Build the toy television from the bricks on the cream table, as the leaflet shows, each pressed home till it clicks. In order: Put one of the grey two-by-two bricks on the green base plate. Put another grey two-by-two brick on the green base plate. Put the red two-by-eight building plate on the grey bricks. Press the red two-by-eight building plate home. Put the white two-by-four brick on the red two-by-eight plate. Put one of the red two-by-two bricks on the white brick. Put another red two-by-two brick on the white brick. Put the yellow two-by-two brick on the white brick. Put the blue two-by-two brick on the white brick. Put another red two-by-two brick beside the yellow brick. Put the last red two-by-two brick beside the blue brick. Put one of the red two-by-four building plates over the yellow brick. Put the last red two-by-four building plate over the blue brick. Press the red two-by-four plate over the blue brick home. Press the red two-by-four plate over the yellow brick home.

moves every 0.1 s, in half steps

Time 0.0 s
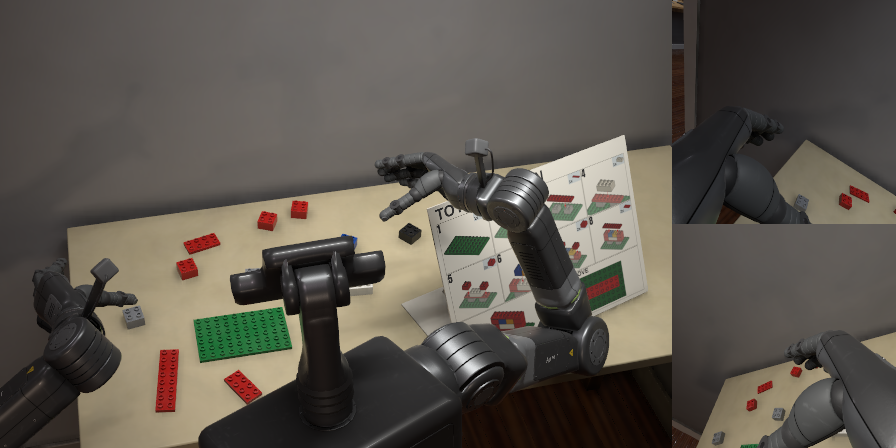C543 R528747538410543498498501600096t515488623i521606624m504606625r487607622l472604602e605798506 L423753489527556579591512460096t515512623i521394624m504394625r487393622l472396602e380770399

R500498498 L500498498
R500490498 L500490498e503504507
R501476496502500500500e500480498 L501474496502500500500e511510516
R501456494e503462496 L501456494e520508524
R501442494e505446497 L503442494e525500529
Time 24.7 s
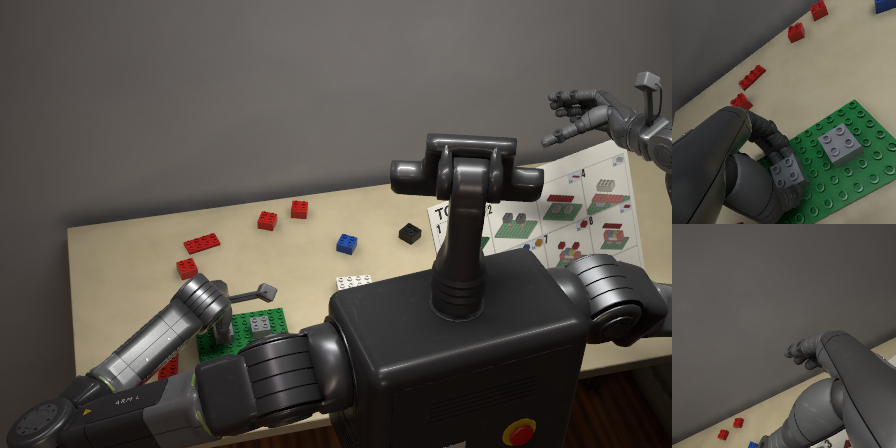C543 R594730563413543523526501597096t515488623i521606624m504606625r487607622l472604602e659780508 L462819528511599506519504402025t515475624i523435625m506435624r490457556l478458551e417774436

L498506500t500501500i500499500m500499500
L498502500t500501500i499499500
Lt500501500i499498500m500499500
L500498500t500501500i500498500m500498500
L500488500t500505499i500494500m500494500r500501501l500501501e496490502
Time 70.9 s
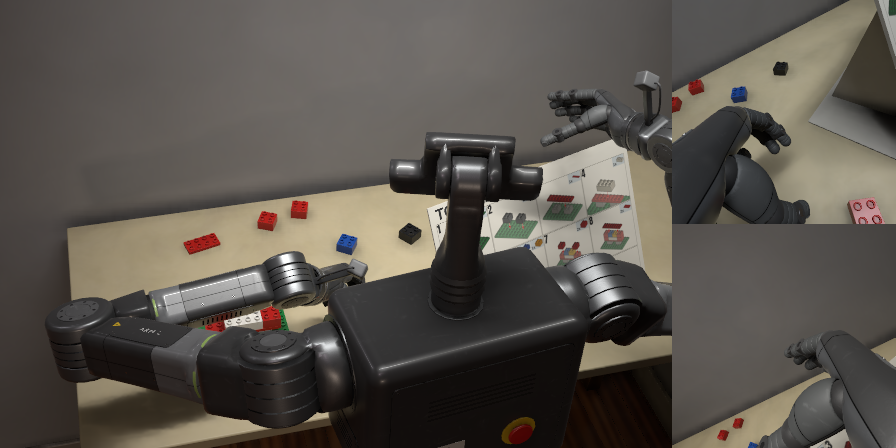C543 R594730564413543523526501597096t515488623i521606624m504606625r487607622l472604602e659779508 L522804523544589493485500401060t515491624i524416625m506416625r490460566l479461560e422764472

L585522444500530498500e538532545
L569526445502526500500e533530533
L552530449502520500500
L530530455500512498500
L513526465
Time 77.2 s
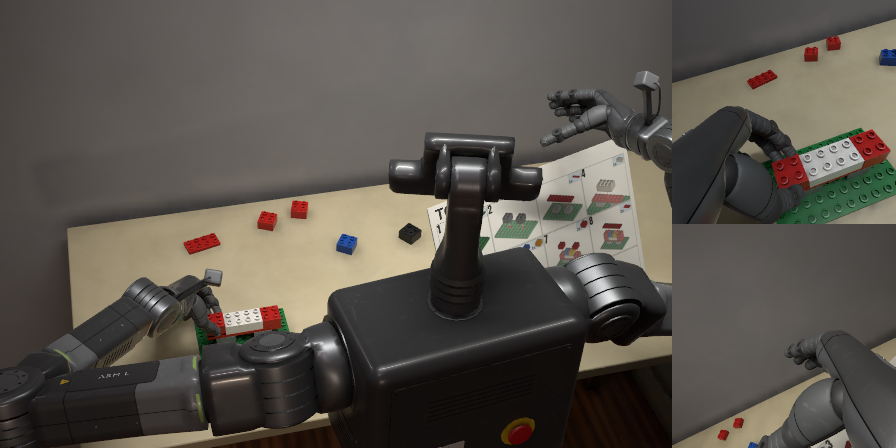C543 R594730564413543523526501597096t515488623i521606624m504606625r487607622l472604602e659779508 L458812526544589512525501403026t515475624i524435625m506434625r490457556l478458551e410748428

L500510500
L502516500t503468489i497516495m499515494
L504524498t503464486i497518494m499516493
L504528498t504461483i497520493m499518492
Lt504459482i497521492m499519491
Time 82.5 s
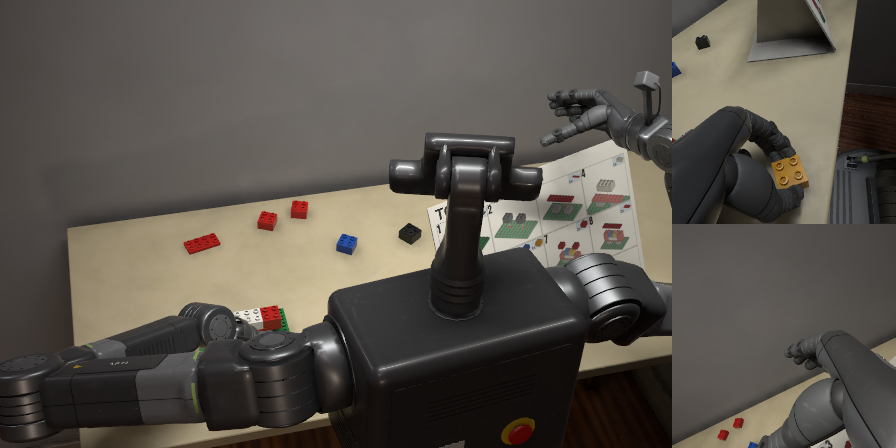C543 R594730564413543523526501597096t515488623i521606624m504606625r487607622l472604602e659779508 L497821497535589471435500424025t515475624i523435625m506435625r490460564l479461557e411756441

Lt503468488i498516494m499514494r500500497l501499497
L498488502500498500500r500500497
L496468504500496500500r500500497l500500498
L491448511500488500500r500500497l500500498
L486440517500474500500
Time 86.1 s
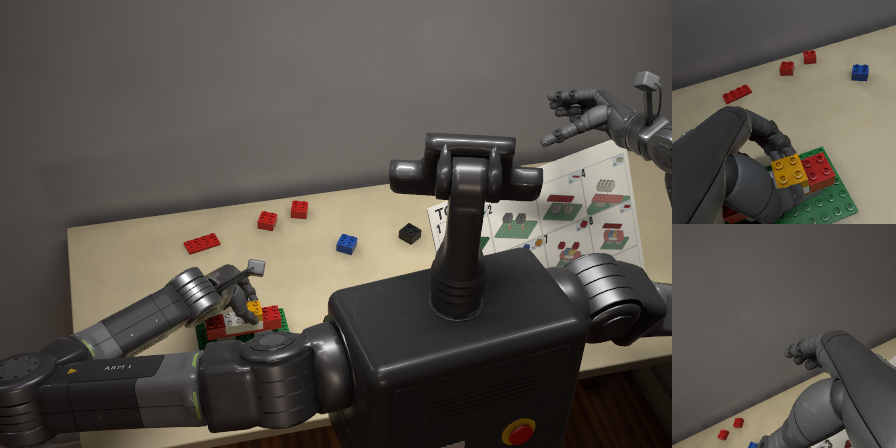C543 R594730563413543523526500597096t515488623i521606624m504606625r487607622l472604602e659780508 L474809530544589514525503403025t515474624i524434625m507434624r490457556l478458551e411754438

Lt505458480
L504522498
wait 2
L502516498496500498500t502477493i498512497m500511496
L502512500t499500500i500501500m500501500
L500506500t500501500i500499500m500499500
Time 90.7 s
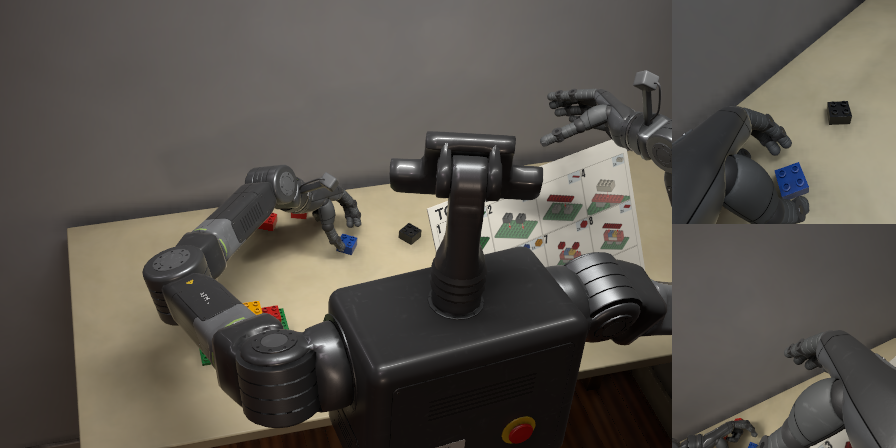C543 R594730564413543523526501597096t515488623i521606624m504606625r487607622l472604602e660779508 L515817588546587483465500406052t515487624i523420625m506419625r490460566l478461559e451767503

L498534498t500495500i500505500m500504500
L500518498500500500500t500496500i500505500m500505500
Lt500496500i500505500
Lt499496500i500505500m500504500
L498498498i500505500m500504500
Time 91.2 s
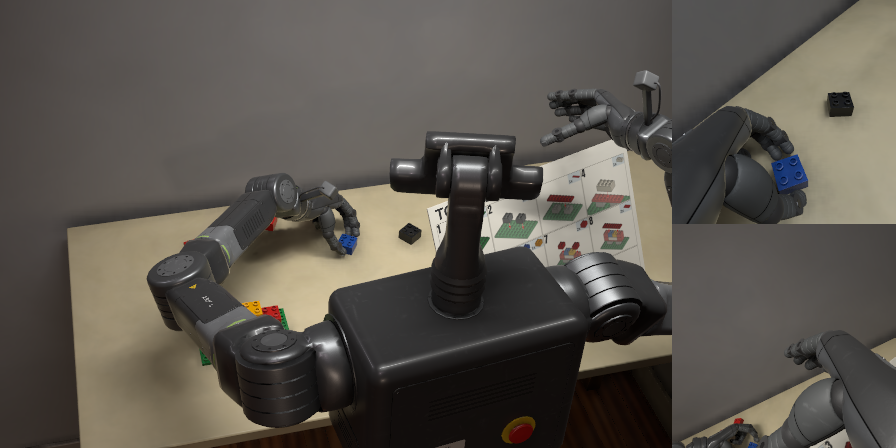C543 R594730564413543523526501597096t515488623i521606624m504606625r487607622l472604602e660779508 L515821588546587483465500406039t515481624i524428625m506426625r490460566l478461559e452770503

Lt500496500i500505500m500504500
Li500505500m500504500
Lt500496500i500505500m500504500
Lt500496500i500505500m500504500
L500498498t500501500i500501500m500504500
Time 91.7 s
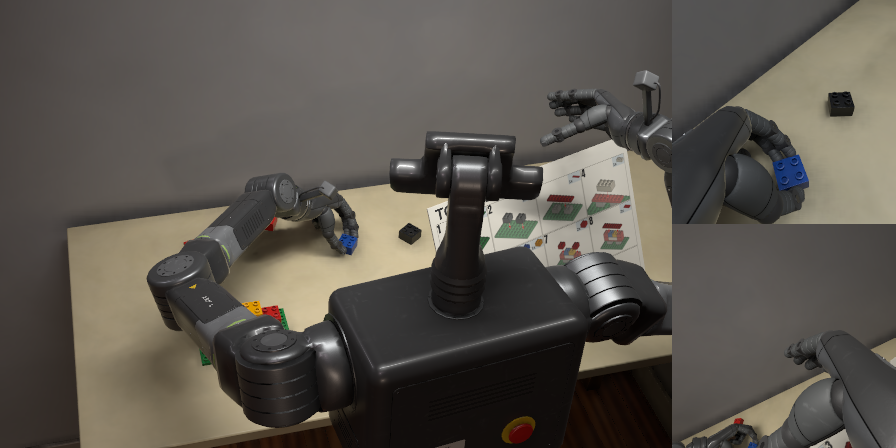C543 R594730564413543523526501597096t515488623i521606624m504606625r487607622l472604602e660779508 L515821588546587483465500406030t515477624i524433626m506432625r490460566l478461559e452770503

Lm500504500
Lm500504500
Lt500498500i500502500m500499500
Lt501481496i499510498m500506498r500500499l501500499
L498486496t503465488i498517494m499513494r500500497l501500497
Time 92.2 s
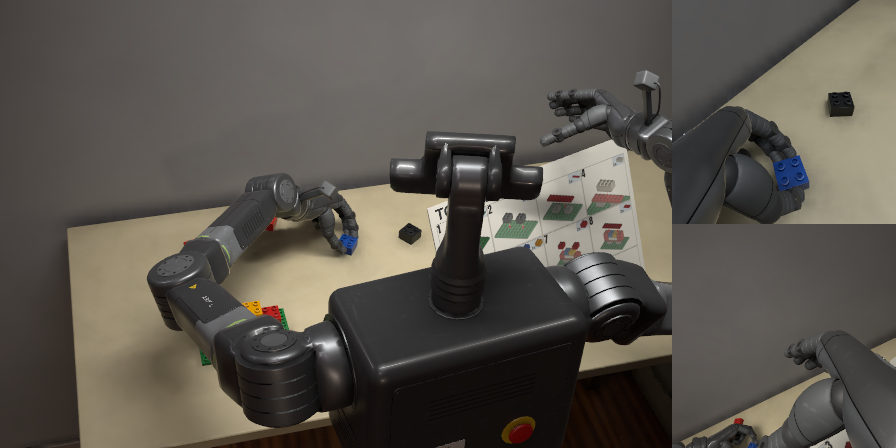C543 R594730564413543523526501597096t515488623i521606624m504606625r487607622l472604602e660779508 L515821588546587483465500406027t515476624i524435626m506434625r490460565l479461559e452770503

L495466492t504462485i497519492m499517492
L482440482500496500500t504470490i498516494m499514494r500500497l501500497e459466488
L468426461500490500500r500500497e431454470
L448424440500482500500l500500498
L437432421500476500500t504466487i497518494m500515494r500500497l500500498
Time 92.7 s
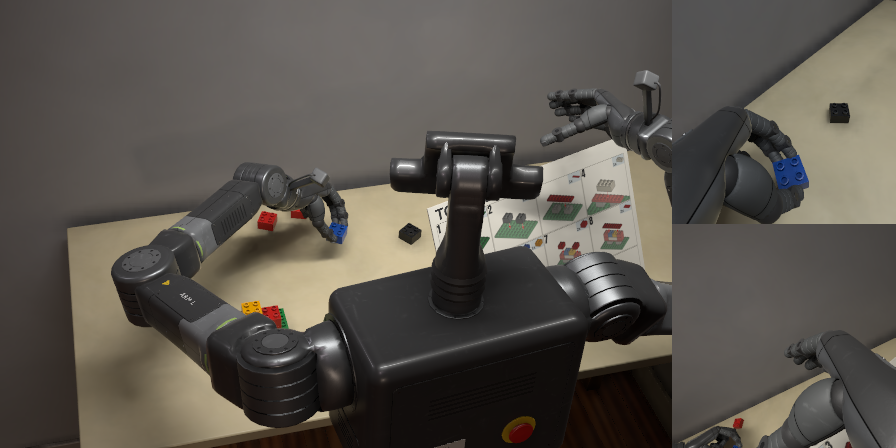C543 R594730564413543523526501597096t515488623i521606624m504606625r487607622l472604602e659779508 L508807580547588487473500404026t515476624i524435625m506435625r491460561l479461555e440762497

L427446410500470500500t505462484i497520492m500517492l500500498
L425458404500468498500t505459481i496522491m500519491r499499497l500499498
L421468403498468498500m499519491
L419476401498468500500l500499499
L418484399498466500500t505460482r500499499l500499499
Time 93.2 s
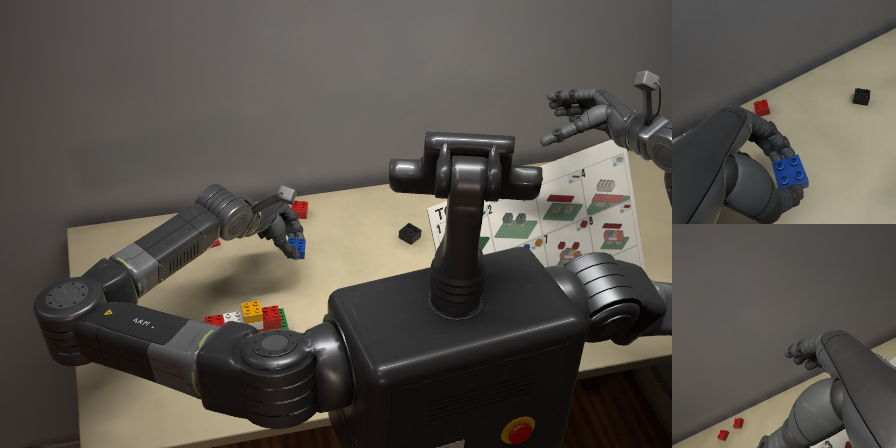C543 R594730564413543523526501597096t515488623i521606624m504606625r487607622l472604602e659780508 L490798558548588501500501400025t515475624i522435625m506435624r490459557l479460552e419755473

L418490399500466500500e450480376
L421496403500470500500e460478375
L421500405498472500500r500499499l500499499e468476372
L428506412498480500500e481478383
L437510423498486500500e488476395
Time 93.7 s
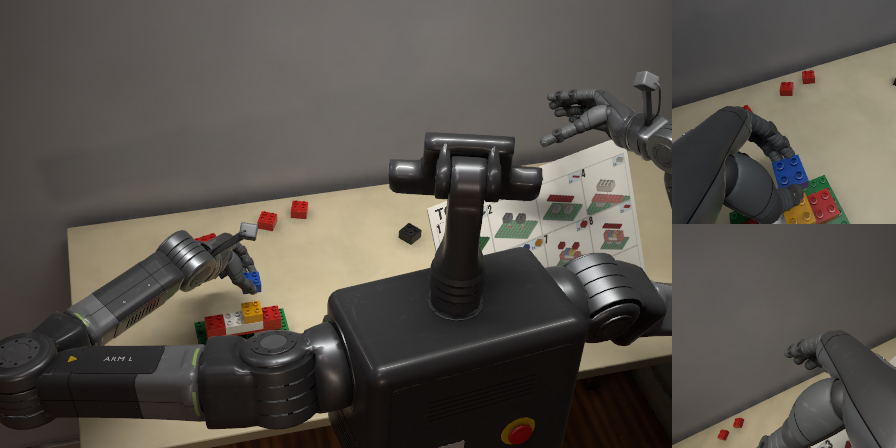C543 R594730564413543523526501597096t515488623i521606624m504606625r487607622l472604602e659780508 L472798535547587512523501403025t515475624i522435625m506435624r490458556l478458551e410750443

L451514442
L464518461t504466486i499519493m499516493r500499499
L478516476t503471490i500516495m500513495
hold
hold
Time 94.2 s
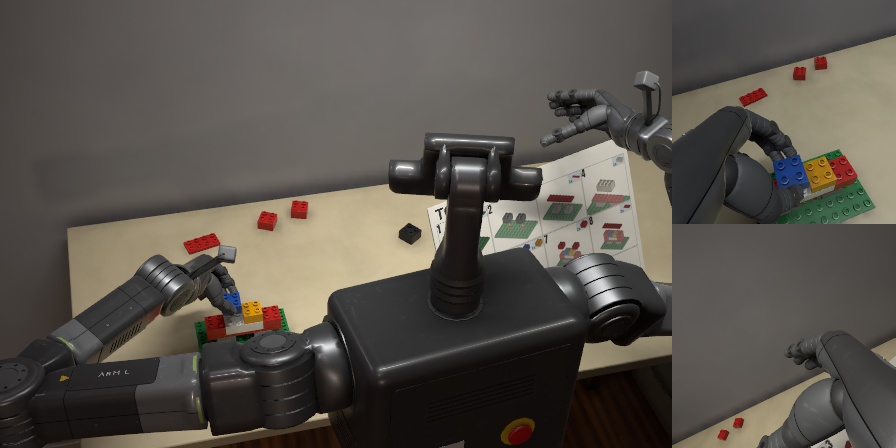C543 R594730564413543523526501597096t515488623i521606624m504606625r487607622l472604602e659779508 L465801528547588512524500403026t515475624i525435625m507434625r490457556l478458551e410747430

hold
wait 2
L498500502
L500502504
hold
L500500502
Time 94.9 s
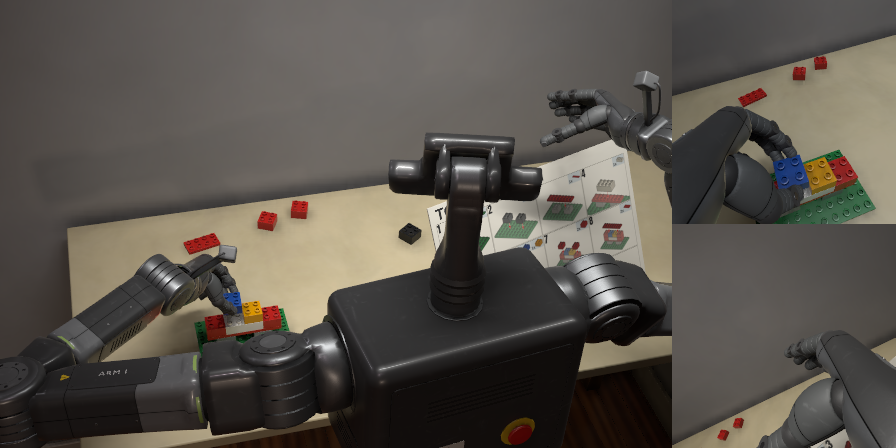C543 R594730564413543523526501597096t515488623i521606624m504606625r487607622l472604602e659779508 L466801528547588512524500403026t515475624i525435625m507434625r490457556l478458551e410748431

hold
hold
L500506498498494500500
L500512496496488498500
L502520496496490498500
L502524500
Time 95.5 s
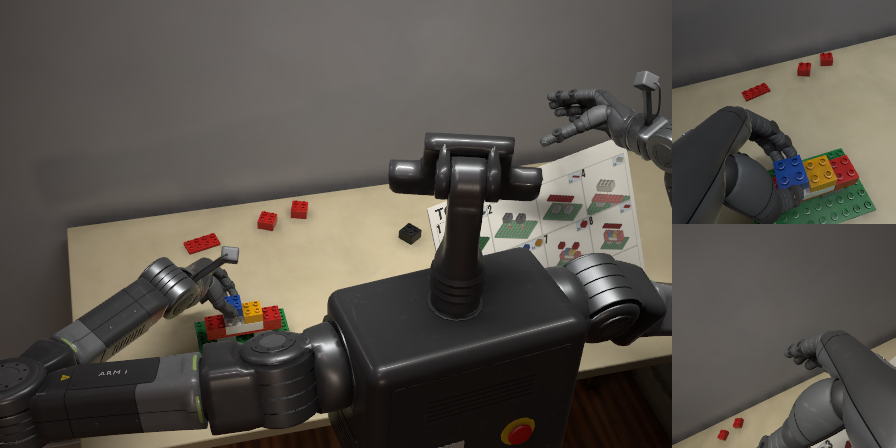C543 R594730564413543523526501597096t515488623i521606624m504606625r487607622l472604602e659779508 L465803528547588513529498404026t515475624i525435625m507434625r490457556l478458551e410748431

L502522500
L500514502
L500508500t504470490m498514494
L500504500
L500504500
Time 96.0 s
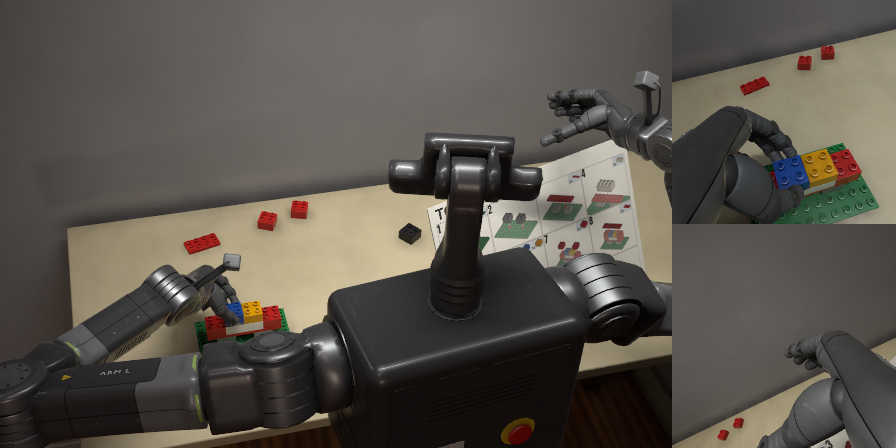C543 R594730564413543523526501597096t515488623i521606624m504606625r487607622l472604602e659779508 L466807528547588512530498404026t515476624i525435625m506434625r490457556l478458551e410750432

L500504500
L500510500
L502516498t505468488i497517494m500514494
L504524498t505464485i496519493m500516493
L504526498498498500500t505460483i496521492m499518492
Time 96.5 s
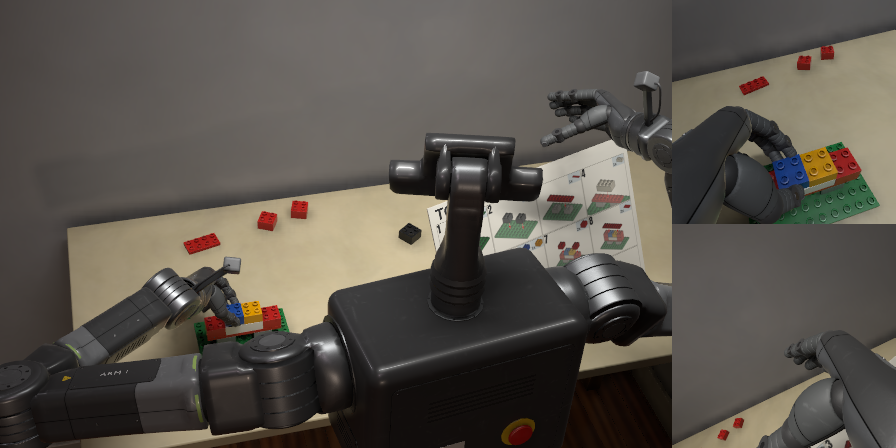C543 R594730563413543523526500597096t515488623i521606624m504606625r487607622l472604602e659780508 L466808528547588513529499404025t516475624i524435625m506435624r490457555l478458551e410750432

L504524498t505459481i497522491m499519491
hold
hold
hold
hold
L502514498t501478494i497511497m499510497
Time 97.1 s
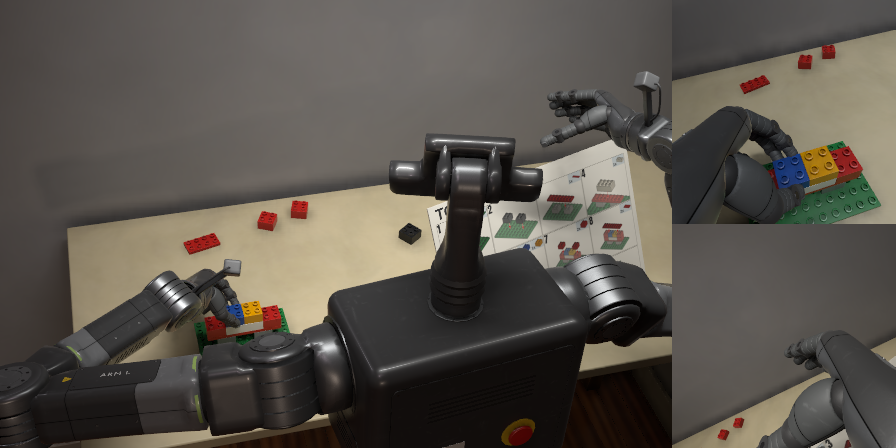C543 R594730563413543523526501597096t515488623i521606624m504606625r487607622l472604602e659780508 L466809528547587514530499405025t516475624i526436625m507435624r490457555l478458551e410751432

L502510500t500499500i500500501m500501500
L500506500t500501500i500499500m500499500
L500502500t500501500i500499500m500499500
L498496500t500501499i500499499m500499499
L496492500t500502500i500498500m500498500
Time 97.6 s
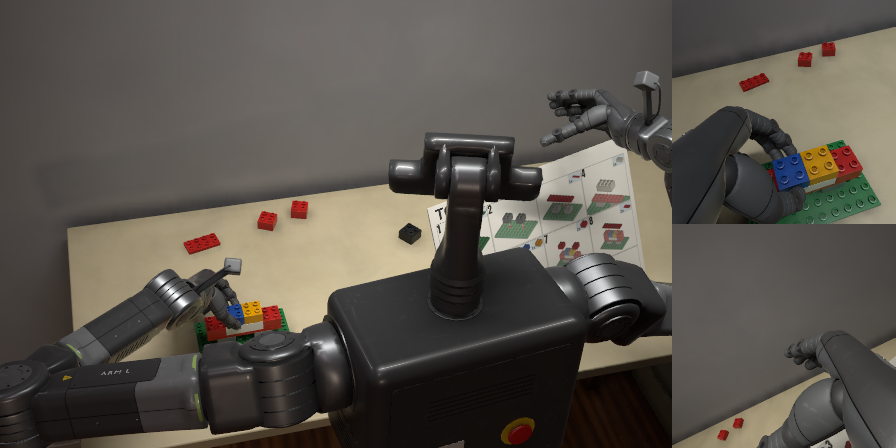C543 R594730564413543523526501597096t515488623i521606624m504606625r487607622l472604602e660779508 L466809528547588513530498405031t516479624i526433625m508432624r490457555l478458551e410751432

L484482495t500507500i500491500m500491501r500501504l500501503
L467468493500502500500t499511500i499486500m499486501
L451452511500506502500t499511500i499486500m499486501r500502506l501502506
L443444535500510504500i499491500m499492500r500501504l500501503
L454450572501516506500t500502500i499496500r500500504
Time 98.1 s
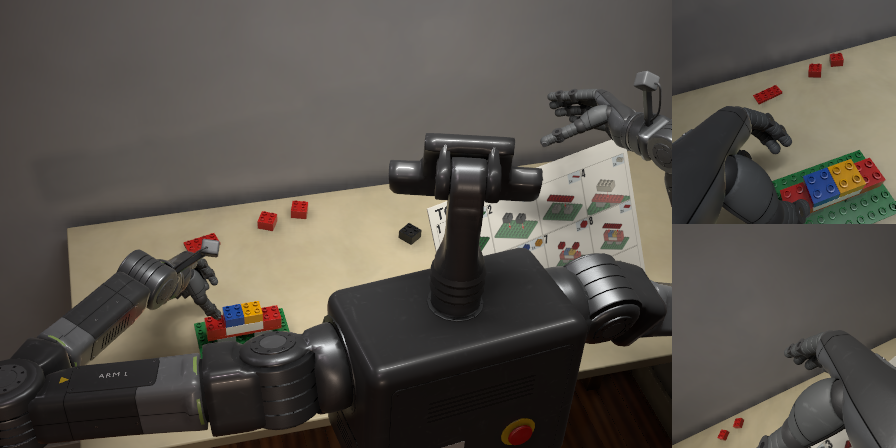C543 R594729563413543523526500597096t515488623i521606624m504606625r487607622l472604602e659779508 L456800531545588511526498403060t515491624i524416625m507416625r490459562l478460556e410747430

L471462599501520506500r500500502l500500502e498504587
L491478617501522506500r500500502
L499490623501522508500r500500502
L511498621501522508500r500500502l501500502
L517506621501522508500r500501501
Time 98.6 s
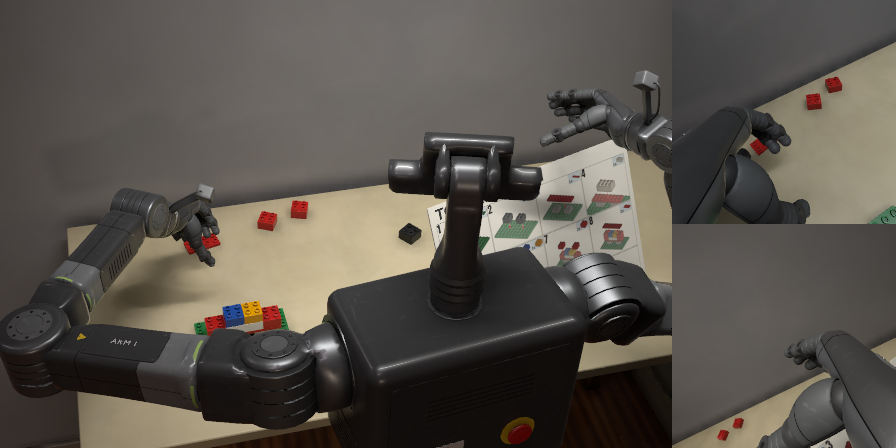C543 R594730564413543523526501597096t515488623i521606624m504606625r487607622l472604602e659779508 L455796559542591502508499400060t515491624i524416625m506416625r490459566l479461559e412750455

L525512616503522508500
L531518616503522510500
L537522613503522510500e567516622
L540528609501522510500e579512617
L546534602503520508500e588514608
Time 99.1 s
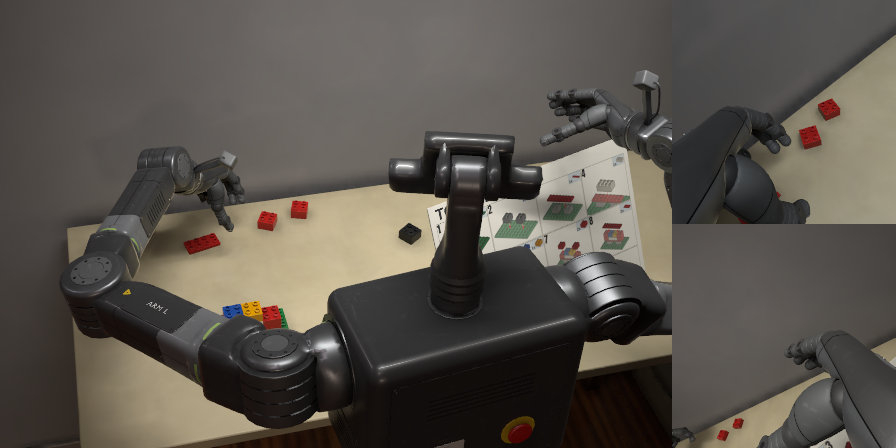C543 R594730564413543523526501597096t515488623i521606624m504606625r487607622l472604602e659779508 L463801586536593495488500401060t515491624i524416625m506416625r490460566l479460559e426754485

L549540594503518508500e598518601
L549544578503514506500e596518586
L546540560503510506500
L540536541502506504500
L530528525
